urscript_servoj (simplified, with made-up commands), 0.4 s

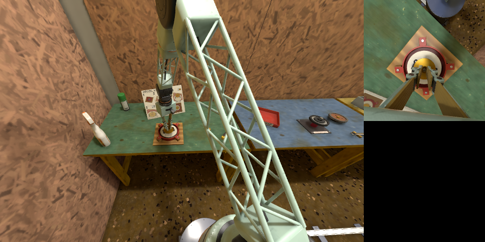R joints -21 46 104 0 30 169, 747 282 84, 0 0 -100, -54 84 0, 17. Torso joints 220. Camera 61 205 794, 73 -4 -69, -5 -100 0
servoj([-0.3750, 0.8004, 1.8228, -0.0022, 0.5159, 2.9446])
rq_move(230)
set_torso([0.220])

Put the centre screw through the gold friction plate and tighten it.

servoj([-0.3750, 0.7771, 1.8241, -0.0013, 0.5378, 2.9515])
rq_move(231)
